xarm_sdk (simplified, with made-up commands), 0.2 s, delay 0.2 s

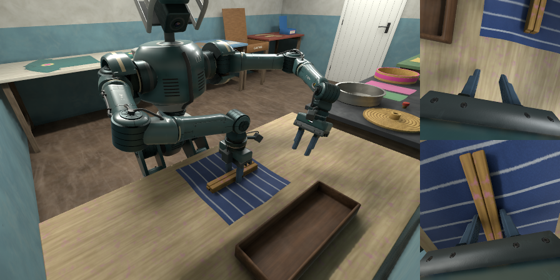R 405 2 16, -1 1 -100, 100 -1 -1, 41. L 497 242 74, -1 -34 -94, -100 2 0, 41. Base. Camera 832 -419 525, -68 51 -52, 60 80 -1
right.set_servo_cartesian([404.7, 2.1, 15.9, -179.7, -0.3, 89.7])
right.set_gripper_position(315)
left.set_servo_cartesian([497.0, 242.2, 74.1, 179.8, -19.8, -91.0])
left.set_gripper_position(316)
base.move(0.0, 0.0, 0.0)

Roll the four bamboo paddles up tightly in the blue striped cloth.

right.set_servo_cartesian([407.4, 0.7, 31.2, -179.7, -0.8, 89.7])
left.set_servo_cartesian([500.3, 221.4, 69.7, 179.8, -19.8, -91.0])
